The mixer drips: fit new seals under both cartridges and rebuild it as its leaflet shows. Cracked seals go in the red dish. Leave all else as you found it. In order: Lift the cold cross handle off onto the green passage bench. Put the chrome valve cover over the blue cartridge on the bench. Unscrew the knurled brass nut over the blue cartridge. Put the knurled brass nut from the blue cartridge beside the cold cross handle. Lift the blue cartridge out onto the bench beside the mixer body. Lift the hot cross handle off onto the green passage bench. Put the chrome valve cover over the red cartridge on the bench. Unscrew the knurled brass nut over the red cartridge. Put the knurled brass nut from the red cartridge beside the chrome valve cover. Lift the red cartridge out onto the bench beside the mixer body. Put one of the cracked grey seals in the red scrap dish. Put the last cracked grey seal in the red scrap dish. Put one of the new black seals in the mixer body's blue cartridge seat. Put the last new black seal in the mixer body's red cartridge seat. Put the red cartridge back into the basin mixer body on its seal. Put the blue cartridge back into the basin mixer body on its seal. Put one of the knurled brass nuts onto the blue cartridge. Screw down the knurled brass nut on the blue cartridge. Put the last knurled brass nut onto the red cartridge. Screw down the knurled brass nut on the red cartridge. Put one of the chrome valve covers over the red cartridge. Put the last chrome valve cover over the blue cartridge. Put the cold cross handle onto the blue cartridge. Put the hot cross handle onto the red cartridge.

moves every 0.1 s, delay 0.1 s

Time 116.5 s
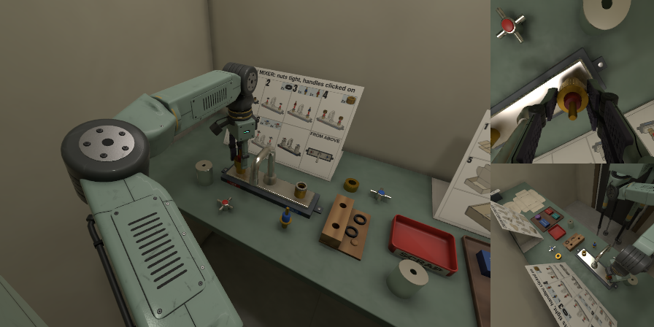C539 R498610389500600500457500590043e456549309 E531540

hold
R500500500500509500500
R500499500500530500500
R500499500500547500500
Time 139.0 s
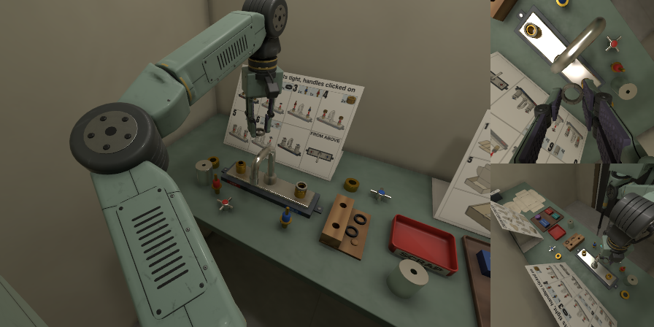C539 R513576381500600500403500476030e462545311 E531540

R545501474
R543507475
R540510477
R542514476e511498506
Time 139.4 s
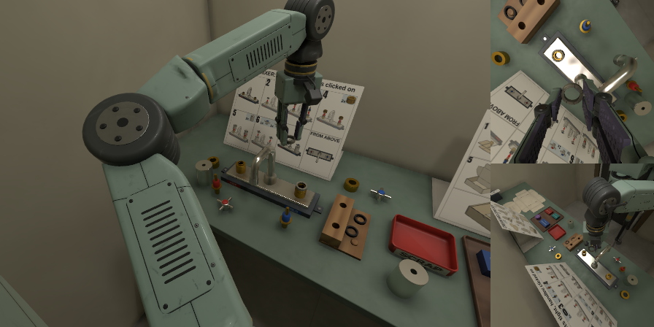C539 R531577370500600500403500476030e466542313 E531540

R546517474
R548519473
R547519473
R547519473
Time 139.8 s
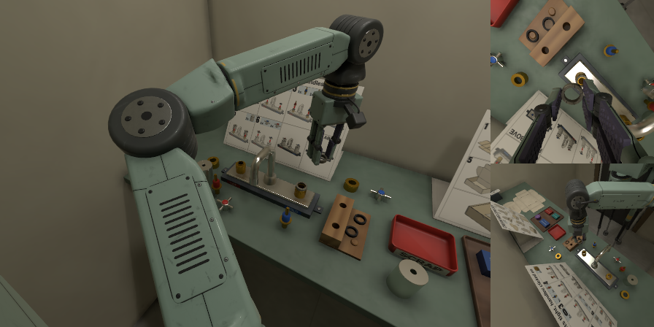C539 R550584359500600500403500476030e472542316 E531540

R548519472
R548519472
R547518473e532513517
R548519473e535516517
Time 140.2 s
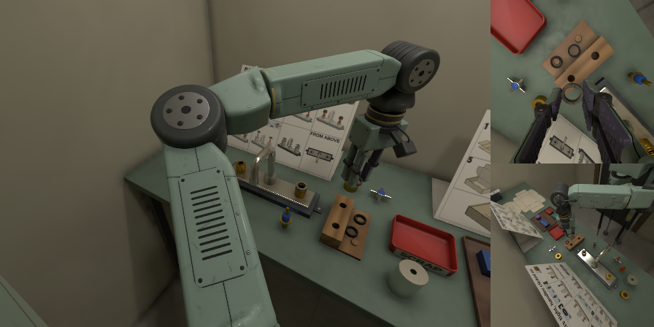C539 R570592348500600500403500476030e482543321 E531540

R548519473e537512514
R547519473e539505509
R547518473
R546518474
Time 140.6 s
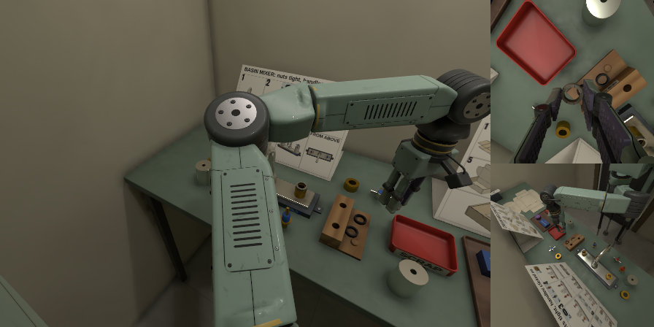C539 R590600336500600500403500476030e498547327 E531540

R544517474
R538515478
R532512482
R523509487
